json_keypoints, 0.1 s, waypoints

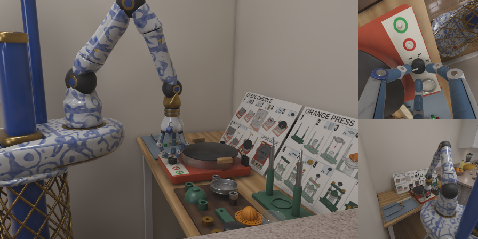R 321 -213 77, 1 0 -100, -28 96 0, 33, tips 0 -24 146, 22 13 146, -21 12 146. Base. Camera -348 -1110 462, 60 77 -22, 79 -62 0
{"arm": {"points": [320.0, -213.1, 197.2, 328.2, -238.2, 77.1, 313.1, -186.9, 77.3], "thumb": [0.0, -24.4, 145.7], "index": [22.0, 13.0, 146.0], "middle": [-20.7, 12.3, 146.1]}, "base": [0.0, 0.0, 0.000]}

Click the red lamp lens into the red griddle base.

{"arm": {"points": [357.9, -136.8, 207.7, 357.9, -166.1, 87.5, 357.5, -105.8, 88.0], "thumb": [0.0, -28.5, 146.2], "index": [24.4, 14.2, 146.1], "middle": [-23.9, 14.1, 146.1]}, "base": [0.3, 0.1, -0.001]}
